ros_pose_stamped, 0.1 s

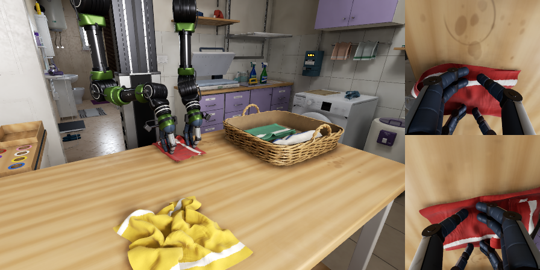R 459 -61 898, -3 9 -100, -100 0 3, 14, tips 0 -16 145, 12 15 146, -12 15 147. L 458 44 899, -2 -9 -100, 100 0 -2, 14, tips 0 16 146, 12 -15 146, -12 -15 147. Base. Camera 1190 -361 1263, -79 49 -36, 53 85 0
right_pose: {position: {x: 0.4586, y: -0.0609, z: 0.8977}, orientation: {x: -0.704, y: 0.708, z: 0.041, w: 0.023}}
right_gripper: {position: 0.0137}
right_thumb: {thumb_x: 0.0000, thumb_y: -0.0161, thumb_z: 0.1453}
right_index: {index_x: 0.0115, index_y: 0.0147, index_z: 0.1463}
right_middle: {middle_x: -0.0115, middle_y: 0.0148, middle_z: 0.1469}
left_pose: {position: {x: 0.4577, y: 0.0445, z: 0.8987}, orientation: {x: 0.706, y: 0.707, z: -0.039, w: 0.025}}
left_gripper: {position: 0.0142}
left_thumb: {thumb_x: 0.0000, thumb_y: 0.0164, thumb_z: 0.1461}
left_index: {index_x: 0.0115, index_y: -0.0150, index_z: 0.1465}
left_middle: {middle_x: -0.0115, middle_y: -0.0149, middle_z: 0.1466}
base: {forward: 0.0000, left: 0.0000, turn_left: 0.000}

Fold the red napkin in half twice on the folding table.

right_pose: {position: {x: 0.4388, y: -0.0615, z: 0.8961}, orientation: {x: -0.704, y: 0.708, z: 0.043, w: 0.021}}
right_gripper: {position: 0.0138}
right_thumb: {thumb_x: 0.0000, thumb_y: -0.0161, thumb_z: 0.1454}
right_index: {index_x: 0.0115, index_y: 0.0155, index_z: 0.1466}
right_middle: {middle_x: -0.0115, middle_y: 0.0147, middle_z: 0.1469}
left_pose: {position: {x: 0.4386, y: 0.0447, z: 0.8972}, orientation: {x: 0.706, y: 0.707, z: -0.041, w: 0.023}}
left_thumb: {thumb_x: 0.0000, thumb_y: 0.0158, thumb_z: 0.1454}
left_index: {index_x: 0.0115, index_y: -0.0149, index_z: 0.1469}
left_middle: {middle_x: -0.0115, middle_y: -0.0146, middle_z: 0.1468}
